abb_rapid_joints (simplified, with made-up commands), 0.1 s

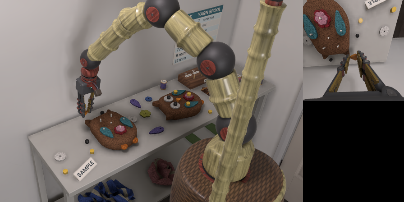R joints -3 29 23 86 0 33 17, 692 34 138, 15 1 -99, 25 97 5, 26. Torso joints 249. Base. Camera -203 863 1085, 45 -67 -59, -80 -59 7
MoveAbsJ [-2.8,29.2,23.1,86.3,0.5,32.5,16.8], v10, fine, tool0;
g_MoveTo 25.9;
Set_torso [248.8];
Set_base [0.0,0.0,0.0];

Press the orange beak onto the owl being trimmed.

MoveAbsJ [-2.0,26.6,24.4,89.2,0.4,28.9,25.8], v150, fine, tool0;
g_MoveTo 0.4;
Set_base [0.1,-0.1,0.0];
